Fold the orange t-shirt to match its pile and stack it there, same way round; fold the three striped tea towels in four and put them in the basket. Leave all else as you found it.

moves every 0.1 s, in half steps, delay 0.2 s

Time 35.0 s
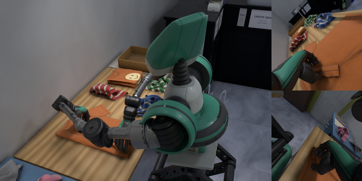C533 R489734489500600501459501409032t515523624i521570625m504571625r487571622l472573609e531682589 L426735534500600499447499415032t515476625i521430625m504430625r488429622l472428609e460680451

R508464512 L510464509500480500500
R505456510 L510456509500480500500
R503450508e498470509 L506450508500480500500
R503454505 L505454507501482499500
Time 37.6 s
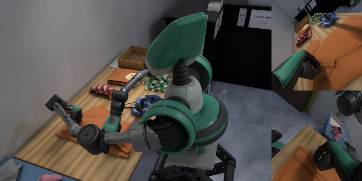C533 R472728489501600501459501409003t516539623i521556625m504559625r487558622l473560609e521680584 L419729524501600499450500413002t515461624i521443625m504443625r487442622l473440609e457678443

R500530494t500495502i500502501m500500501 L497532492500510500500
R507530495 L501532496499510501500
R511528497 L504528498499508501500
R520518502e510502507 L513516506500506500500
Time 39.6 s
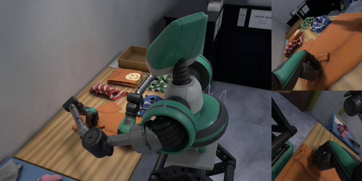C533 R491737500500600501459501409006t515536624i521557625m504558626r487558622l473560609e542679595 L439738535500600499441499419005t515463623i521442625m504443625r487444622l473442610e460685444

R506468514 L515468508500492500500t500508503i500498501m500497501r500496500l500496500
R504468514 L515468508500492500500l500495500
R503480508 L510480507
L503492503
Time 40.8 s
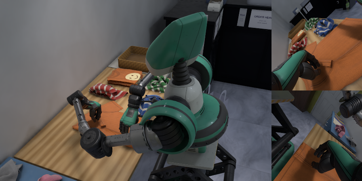C533 R494731505500600501459501409037t515521625i521573626m504573626r487572622l473573610e547675598 L441731536500600499447499415006t515464624i521443625m504443625r487442622l473440609e459684442

R509506514499500501500r500506500 L474504484
R508506512 L475504486501498499500
R509510511 L478506488
R506516505 L487514494
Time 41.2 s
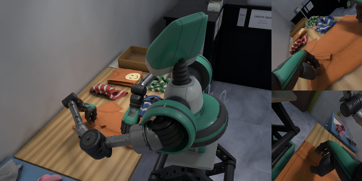C533 R496732508500600500459500409049t515515625i521579626m504579626r487579622l472581610e552674599 L435732533500600500448500414006t515464624i521443625m504443625r487442622l473440609e459684441

R501520501 L497518497
R500518500 L500516500
R500512500 L500510500
hold
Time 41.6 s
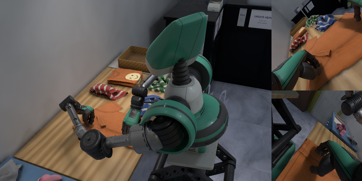C533 R496736509500600500459500409050t515514625i521579626m504579626r487579622l472581610e553675599 L434735532501600500448500414006t515464624i521443625m504443625r487442622l473440609e459685441

hold
L500500500
R500500500
L500502500
R500502500
L501502499
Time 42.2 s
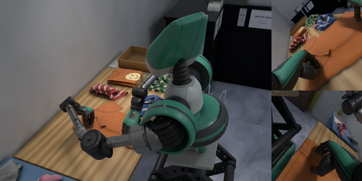C533 R496736509500600500459500409050t515514625i521579626m504579626r487579622l472581610e553676599 L434736532501600500448500414006t515464624i521443625m504443625r487442622l473440609e460685442

R500502500
L500502500
R500502500
L500502500
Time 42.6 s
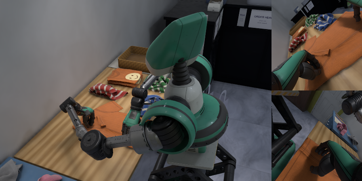C533 R496737509500600500459500409050t515514625i521579626m504579626r487579622l472581610e553676599 L434737532501600500448500414006t515464624i521443625m504443625r487442622l473440609e460685441

R499502499 L499502499
R496502496 L494502495
R490502493 L490500493
R485502492 L484500491501498501500
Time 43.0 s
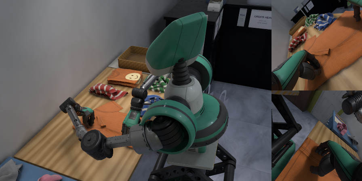C533 R495737508500600500459500409050t515514625i521579626m504579626r487579622l472581610e552676599 L433737531501600500448500414006t515464624i521443625m504443625r487442622l473440609e460686441

R484500491500498500500 L482502490
R482500490 L481502488
R481502491 L481502488
R481500491 L481502488
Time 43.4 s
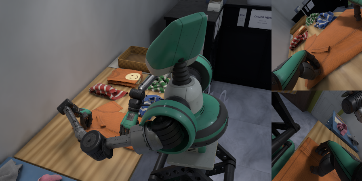C533 R492738506500600500460500408050t515514625i521579626m504579625r487579622l472581610e548678597 L429737529500600500449500414006t515464624i521443625m504443625r487442622l473440609e460685441

R481500491 L481502488
R482500490500498500500m500501500 L481500488500498500500
R482500490 L481500488
R482500490 L481502488
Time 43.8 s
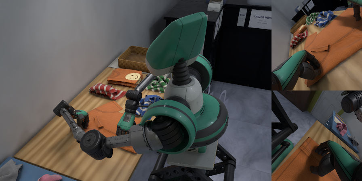C533 R488738504500600500461500408049t515514625i521579626m504579625r487579622l472581610e544679596 L425738526500600500450500414006t515464624i521443625m504442625r487442622l473440609e459685441

R481502491 L482502490
R482502490 L482502490
R484500491 L481502488
R483500492500498500500m499502500 L481502488499498501500t499500500
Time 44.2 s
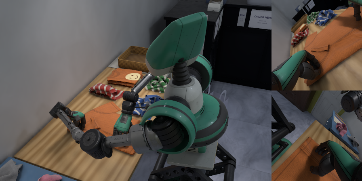C533 R484738502500600500461500408049t515514625i521579626m504579625r487579622l472581610e540680594 L421738524500600501450501413006t515464624i521443625m504442625r487442622l473440609e459684442

R483502492 L482500490
R484502491 L482500490
R488500492 L487502491i500499501
R491500495 L491502495t500501500
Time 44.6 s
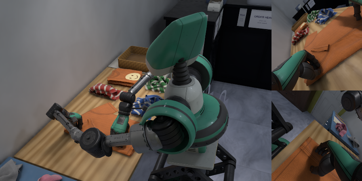C533 R481738500500600500462500408050t515514625i521579626m503579625r487579622l472581610e536681592 L418738522500600500451500413005t515463624i521443625m504442625r487442622l473440609e459683442

L496502496
L497502497
Rm501501501 L499502499i501500500m500501500
hold
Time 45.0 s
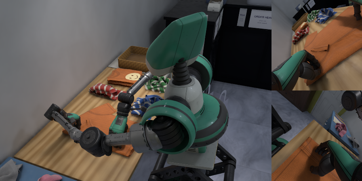C533 R480738500500600500462500408050t515514625i521579626m503580625r487579622l472581610e535681591 L417738521500600500451500413006t515463624i521442626m504442625r487442622l473440609e459683443

hold
Ri500501499 Lt500502500
hold
Lt500502501
L500500500i499500500
Ri500500501 L501496501i499500499
L503490505
Ri500499501 L506488514500504500500
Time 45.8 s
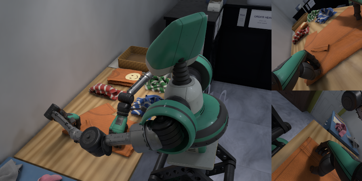C533 R480738500500600500462500408050t515514625i521580625m504579625r487579622l472581610e535681592 L417738521500600500451500413006t515464625i521443625m504443625r487442622l473440609e459682443

L511490521501508499500t500499499m500499500
Rm499501500 L514496526500512497500
L516500527500512500500i500500501
L518502524499512501500
